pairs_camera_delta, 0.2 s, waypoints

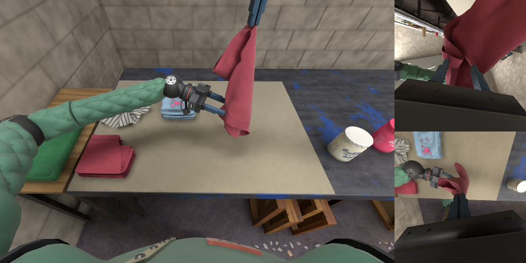R 142 -280 432, 0 54 84, 97 -21 14, 3. L 97 -91 635, 92 38 -7, 35 -74 58, 52. Base. Head 0 52. Camera 1521, 0 -61 -79

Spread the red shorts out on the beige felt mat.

R: position x=+0 y=+0 z=+0 rotation rx=+0.0 ry=+0.0 rz=-0.1 grip=+2 | L: position x=+0 y=+0 z=-1 rotation rx=-0.1 ry=+1.5 rz=+2.0 | base forward=+0 left=+0 turn_left=+0.0
